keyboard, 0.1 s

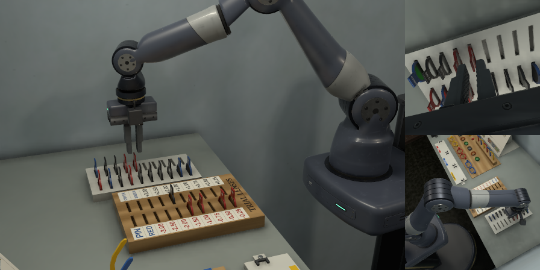R -166 532 1102, 0 100 0, 95 0 32, 13. Camera 609, 0 41 91, 100 0 0

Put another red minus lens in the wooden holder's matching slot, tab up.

> f8 w1
